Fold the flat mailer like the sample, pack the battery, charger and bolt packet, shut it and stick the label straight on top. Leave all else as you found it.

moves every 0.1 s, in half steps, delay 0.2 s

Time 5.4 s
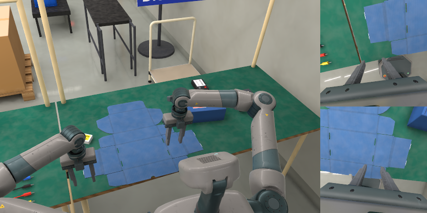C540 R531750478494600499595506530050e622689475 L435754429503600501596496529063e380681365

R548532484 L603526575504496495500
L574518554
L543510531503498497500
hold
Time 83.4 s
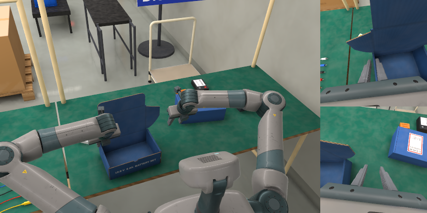C540 R530741509485590542596502529055e623682474 L443737466480587546591500541018e390670383

R633498567492516498500
R633498567492516498507
R631496566492516498500e568514472
R631496566494516498507e562514472
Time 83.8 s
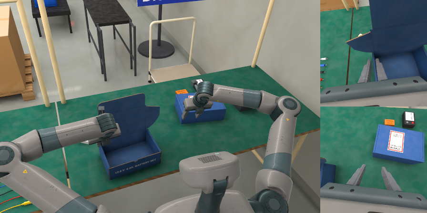C540 R551740519489591540598502521069e638685469 L444737466480587546591500541018e391670384

R631496566494516498500e553510473
R631494566494518498507
R631494566492518498500
R631496566492516498508
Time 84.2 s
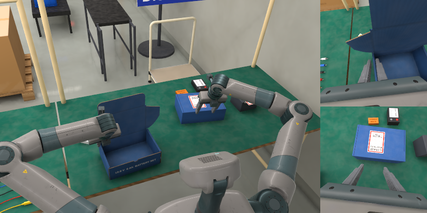C540 R574740531494593536599502512083e651688464 L444737466480587546591500541018e391670384

R631496566494516498500
R631496566494516498507
R631496566494516498500
R629496566494516498507
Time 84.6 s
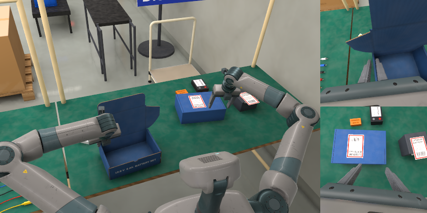C540 R594739542497595532600502503098e656690461 L444737466480587546591500541018e391670384

R629496566494516498500e495500505
R629494566494516498507
R629494566495516496500
R624494562495516496500
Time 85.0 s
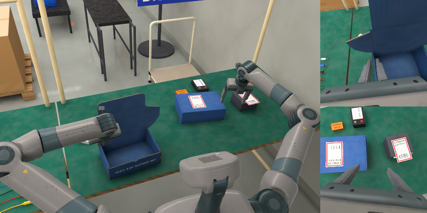C540 R615739553500596528600502494112e656691461 L444737466479587546591500541018e391670384

R591496545497512497500
hold
hold
hold
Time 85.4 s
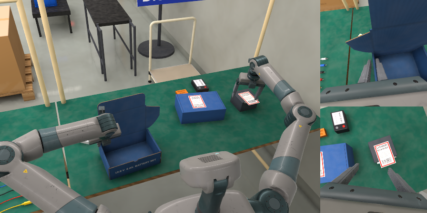C540 R631739561502597525599501487112e652691463 L444737466479587546591500541018e391670384

hold
hold
hold
hold
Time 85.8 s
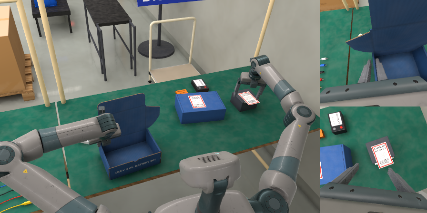C540 R631738561503597526599500487112e652691463 L444737466479587546591500541018e391670384

R499496498
R501494496 L497500495
hold
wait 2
R499498498
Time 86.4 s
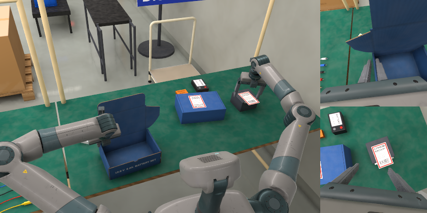C540 R631738561503597526599500487112e652690463 L443737466479587546591500541018e390670383

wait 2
B501497503
B505489511
B511477524
B517465536
B521455546
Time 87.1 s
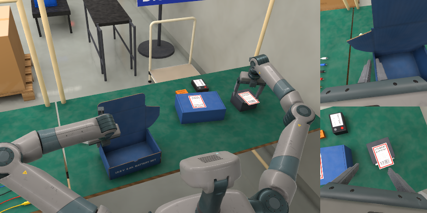C540 R630737563503596526599500488112e652691466 L443737465479587545591500542018e391670383

B525447554
B529442560
B530440563
B530441563
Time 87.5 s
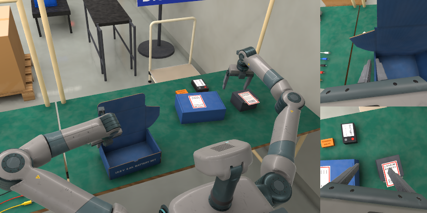C540 R614738588499596526600500503112e649691499 L443737465473587542583500555018e406670374

B528444560
B526450554
B521458545
L498498496 B516467535
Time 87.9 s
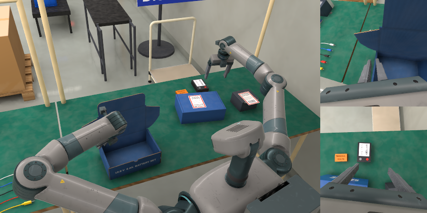C540 R590738615494597525598500520112e640690533 L443737464466587536573500569018e422670367

B509478523
hold
hold
hold
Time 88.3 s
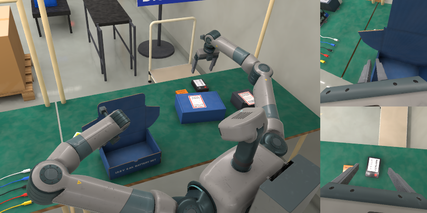C540 R576738627492597525596500529112e635690546 L443737463463587533566500575018e428670365

hold
hold
hold
hold
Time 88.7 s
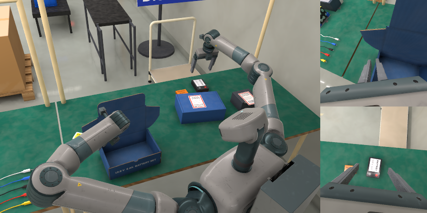C540 R575738626492596525596500529112e635691546 L443737462463587533566500575018e428670365

hold
hold
hold
hold
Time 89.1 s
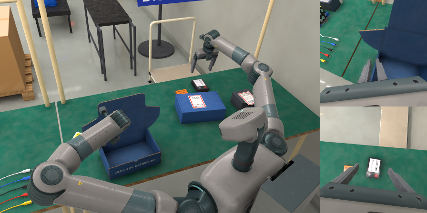C540 R575738626492597525596500529112e635690546 L443737463463587533566500575018e429670365

R502528504 L484498466491510492509
R504560511500502500500 L469496435480518486517
R507588516 L453496406474526481500
R506592518500504500500 L448494397471530478509
R505568512 L447494393470530477500
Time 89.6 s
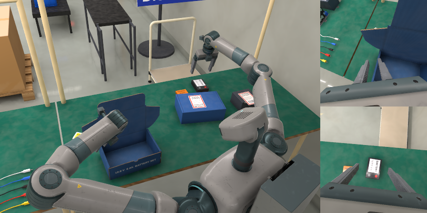C540 R576742627492597525596500529112e635692546 L441737459466589531569501573035e428672361

L449494392468530476508e501534430
R502512501 L448494391468530476500e503528440
R501502498 L448494391468530479508
L448492391468532479500
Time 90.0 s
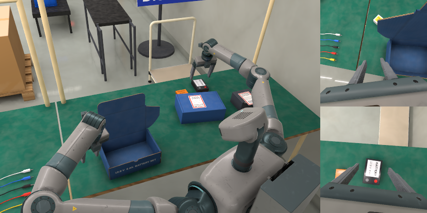C540 R576754630493597525596500527112e635698547 L433736443482596520580502560052e427679346

L450492395470530480500
L463494422477522484500
hold
hold
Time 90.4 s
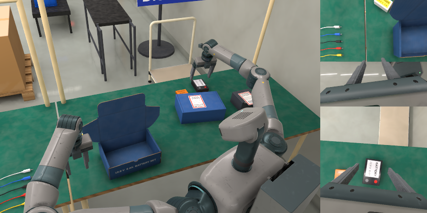C540 R576754630493597525596500527112e635698547 L424735425497600504590500544060e428684337

L500498494
hold
hold
hold
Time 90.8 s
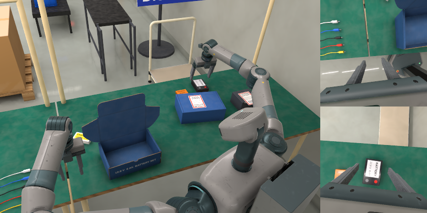C540 R576754630493597525596500527112e635698547 L422735421501600501591499541060e428684337

hold
hold
R504498498
hold
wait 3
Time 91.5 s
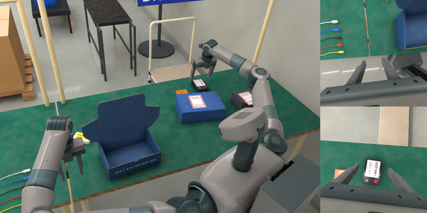C540 R577754630493597525596500527112e635698547 L422735421500600500591500541060e428684337

R505514481500500500494
R511534465500500500482
R513560466
R509574476500500500496
R505568491
